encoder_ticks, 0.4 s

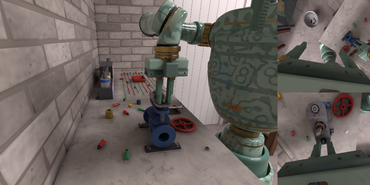R joints 108 14 -96 86 -115 105 -32, 512 -26 164, 0 0 -100, -94 34 0, 18. L joints 133 39 -99 86 162 -131 95, 513 231 356, 0 0 -100, 0 -100 0, 110. Torso joints 270. Base. Camera 771 288 334, -45 -82 -35, -88 48 0
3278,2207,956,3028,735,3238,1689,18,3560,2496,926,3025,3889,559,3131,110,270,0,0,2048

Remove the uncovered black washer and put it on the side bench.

3304,2182,974,3017,745,3270,1750,9,3559,2496,926,3025,3889,559,3130,110,270,0,0,2048
